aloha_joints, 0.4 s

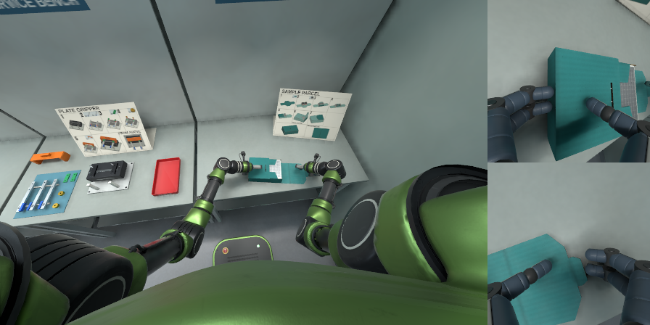R joints 39 4 83 47 -83 62, 500 -436 12, 36 -11 -93, -40 -91 -5, 44, tips 0 -31 130, 12 30 131, -12 30 131. L joints -23 10 73 68 -60 67, 539 -115 43, 34 -46 -82, -26 -89 38, 43, tips 0 31 129, 12 -28 131, -12 -30 131. Torso joints 753. Base. Camera 99 -9 892, 49 -6 -87, -12 -99 0
[-0.403, 0.167, 1.276, 1.192, -1.054, 1.171, 0.34, 0.000, 0.031, 0.129, 0.012, -0.028, 0.131, -0.012, -0.030, 0.131, 0.689, 0.064, 1.451, 0.826, -1.440, 1.086, 0.35, 0.000, -0.031, 0.130, 0.012, 0.030, 0.131, -0.012, 0.030, 0.131, 0.753, 0.000, 0.000, 0.000]

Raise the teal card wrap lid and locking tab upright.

[-0.405, 0.168, 1.272, 1.193, -1.050, 1.168, 0.33, 0.000, 0.031, 0.130, 0.012, -0.028, 0.131, -0.012, -0.027, 0.130, 0.670, 0.053, 1.448, 0.825, -1.409, 1.081, 0.35, 0.000, -0.032, 0.130, 0.012, 0.030, 0.131, -0.012, 0.030, 0.131, 0.753, 0.000, 0.000, 0.000]
